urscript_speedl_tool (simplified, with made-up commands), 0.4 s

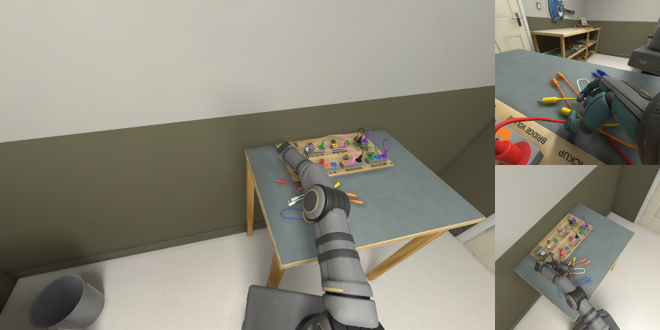R 310 636 511, 65 73 20, 30 0 -95, 12, tips 14 22 90, 15 55 91, 5 36 62. Base. Camera 654, 0 71 70, 100 0 0

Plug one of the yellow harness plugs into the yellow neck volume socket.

speedl(in_tool([-0.018, -0.002, 0.035, -0.01, 0.00, 0.01]), a=5)
rq_move(218)
set_thumb([0.000, 0.003, 0.001])
set_index([0.000, 0.000, 0.000])
set_middle([0.000, 0.000, 0.000])
set_base([0.000, 0.000, 0.000])
